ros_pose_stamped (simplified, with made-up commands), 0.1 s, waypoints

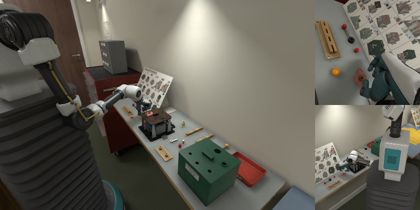R 464 -250 838, 0 -1 -100, 99 13 0, 13, tips 18 27 107, 18 67 108, 6 43 74, -10 40 66, -22 40 59. Base. Camera -242 -775 1333, 78 45 -44, 48 -87 -3
pose: {position: {x: 0.4640, y: -0.2502, z: 0.8384}, orientation: {x: 0.659, y: 0.752, z: -0.003, w: 0.004}}
gripper: {position: 0.0134}
thumb: {thumb_x: 0.0175, thumb_y: 0.0269, thumb_z: 0.1065}
index: {index_x: 0.0176, index_y: 0.0672, index_z: 0.1076}
middle: {middle_x: 0.0060, middle_y: 0.0435, middle_z: 0.0741}
ring: {ring_x: -0.0101, ring_y: 0.0401, ring_z: 0.0660}
little: {little_x: -0.0215, little_y: 0.0395, little_z: 0.0592}
base: {forward: 0.0000, left: 0.0000, turn_left: 0.000}

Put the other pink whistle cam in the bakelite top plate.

pose: {position: {x: 0.4683, y: -0.2497, z: 0.8306}, orientation: {x: 0.676, y: 0.737, z: -0.001, w: 0.002}}
gripper: {position: 0.0128}
thumb: {thumb_x: 0.0175, thumb_y: 0.0270, thumb_z: 0.1065}
index: {index_x: 0.0176, index_y: 0.0672, index_z: 0.1075}
middle: {middle_x: 0.0057, middle_y: 0.0438, middle_z: 0.0726}
ring: {ring_x: -0.0101, ring_y: 0.0401, ring_z: 0.0657}
little: {little_x: -0.0216, little_y: 0.0390, little_z: 0.0593}
base: {forward: -0.0002, left: -0.0001, turn_left: 0.001}
